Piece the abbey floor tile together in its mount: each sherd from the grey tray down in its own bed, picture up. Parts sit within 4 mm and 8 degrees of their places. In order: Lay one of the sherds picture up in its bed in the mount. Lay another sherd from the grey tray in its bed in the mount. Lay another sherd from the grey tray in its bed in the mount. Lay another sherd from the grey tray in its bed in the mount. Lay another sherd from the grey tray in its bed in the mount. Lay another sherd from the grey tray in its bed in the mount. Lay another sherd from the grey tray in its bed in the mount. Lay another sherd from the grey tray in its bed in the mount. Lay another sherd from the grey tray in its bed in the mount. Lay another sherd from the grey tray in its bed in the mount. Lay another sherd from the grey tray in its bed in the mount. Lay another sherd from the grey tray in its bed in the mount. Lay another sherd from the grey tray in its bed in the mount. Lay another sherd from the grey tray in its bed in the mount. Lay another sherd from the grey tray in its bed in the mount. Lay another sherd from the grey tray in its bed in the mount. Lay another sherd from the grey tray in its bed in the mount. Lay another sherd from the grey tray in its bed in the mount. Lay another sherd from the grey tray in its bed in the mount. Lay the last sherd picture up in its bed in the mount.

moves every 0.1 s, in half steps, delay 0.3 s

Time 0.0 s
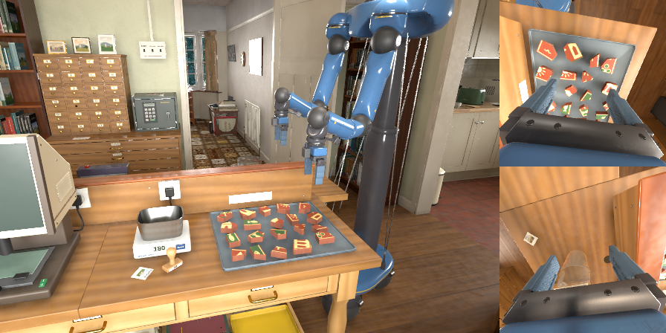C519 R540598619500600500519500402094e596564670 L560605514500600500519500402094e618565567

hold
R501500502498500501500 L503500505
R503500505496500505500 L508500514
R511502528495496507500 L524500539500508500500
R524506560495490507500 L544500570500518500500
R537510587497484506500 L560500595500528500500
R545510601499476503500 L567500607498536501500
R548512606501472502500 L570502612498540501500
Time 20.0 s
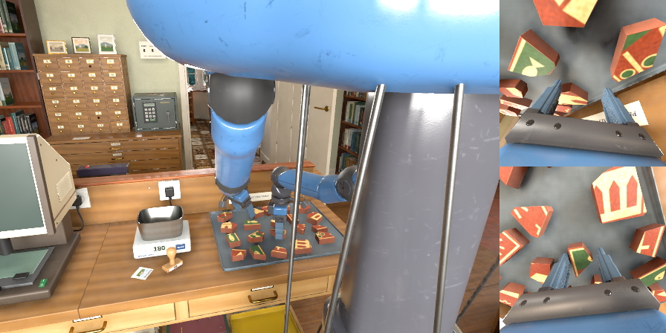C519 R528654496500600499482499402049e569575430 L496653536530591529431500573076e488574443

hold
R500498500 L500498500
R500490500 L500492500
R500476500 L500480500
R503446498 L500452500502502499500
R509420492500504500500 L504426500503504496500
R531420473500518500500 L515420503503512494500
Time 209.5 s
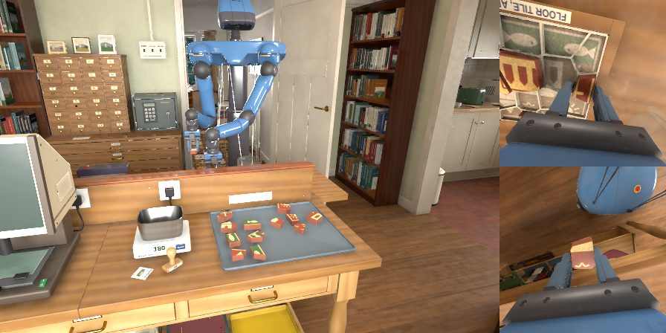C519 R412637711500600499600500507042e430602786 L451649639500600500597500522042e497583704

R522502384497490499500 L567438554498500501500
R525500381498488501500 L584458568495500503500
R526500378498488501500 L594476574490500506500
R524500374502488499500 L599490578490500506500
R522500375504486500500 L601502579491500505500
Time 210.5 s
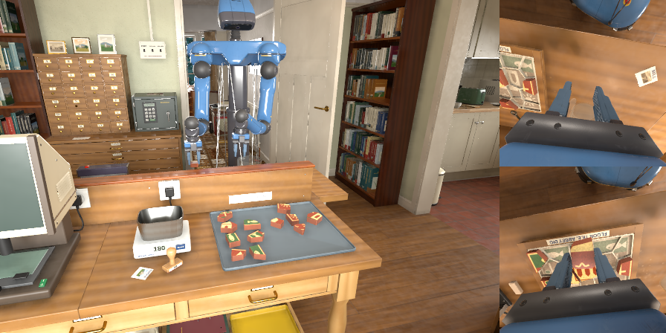C519 R423639650500600500596500527042e423601731 L489632669495599490598507518042e524604738

R514520414497496499500 L603514582503554489500
R508522445 L603514582506556490500
R502518476 L600512580509554491500
R499514494 L588508572508542493500
L573506560507526496500
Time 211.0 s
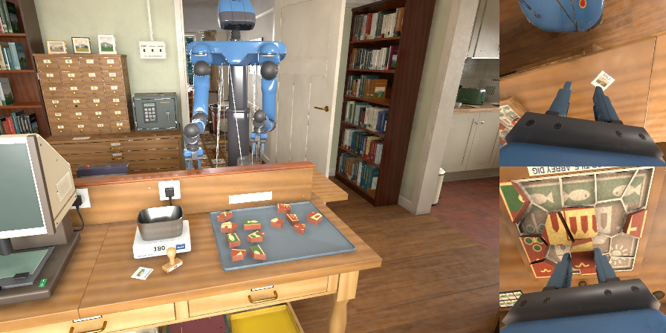C519 R428642622500600501594500534042e425586703 L517636690498600492596500472042e535605766

R498502501 L550504541505514497500
L527502519506506499500
L511502508
hold
hold
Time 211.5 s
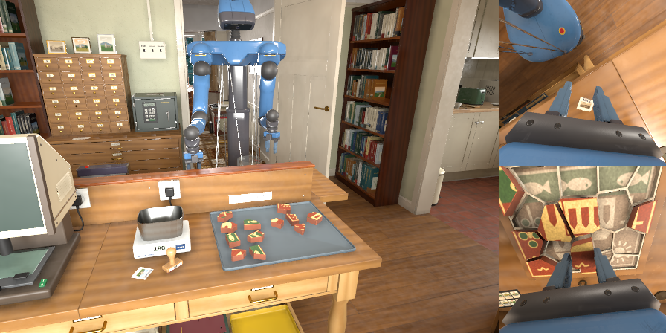C519 R428644620500600500594500534042e426583700 L536638706500600498585500447042e529601783

hold
hold
hold
hold
R502508499
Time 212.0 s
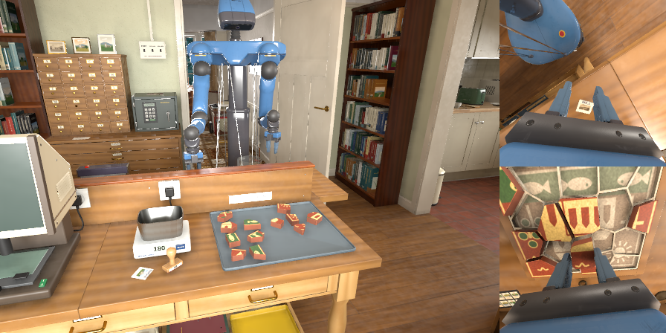C519 R428645620500600500594500534042e426583700 L537638706500600500585500447042e528601783

R503516501
R501520502
R500520500
R500520500
R500516500
R500512500
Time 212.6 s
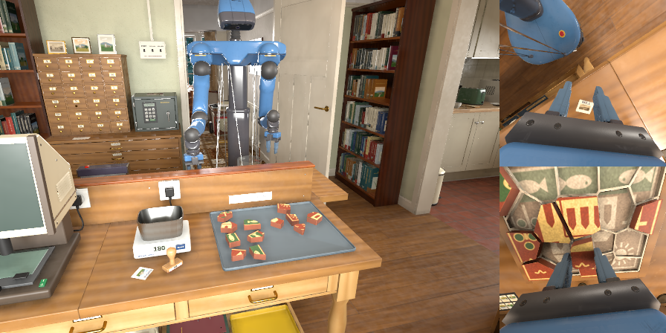C519 R428648620500600500594500534042e426583700 L537638706500600500585500447042e528601782

R500508500
hold
hold
hold
R501504502500500500510
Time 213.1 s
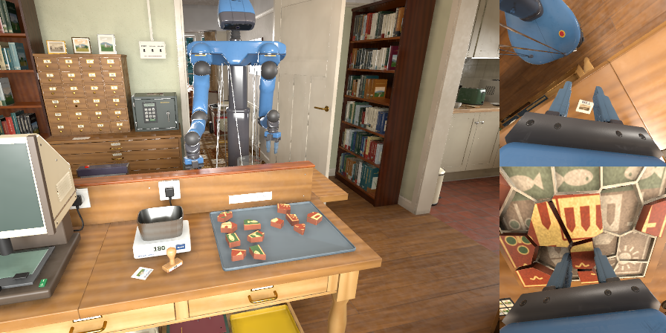C519 R428652620500600500594500534042e426582699 L537638706500600500585500447042e528601782

R501504502500500500508
hold
hold
R500494500
R500484500
R498466505
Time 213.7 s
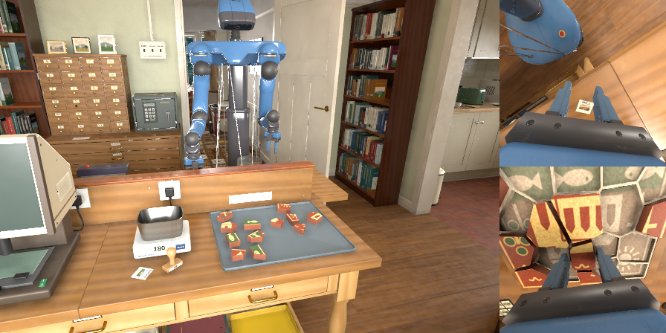C519 R428652620500600500594500534050e426583699 L537638706500600500585500447042e528601783

R497446515
R492444543500498500500
R485460580502494499500
R480478607503492501500
R478490620501492502500
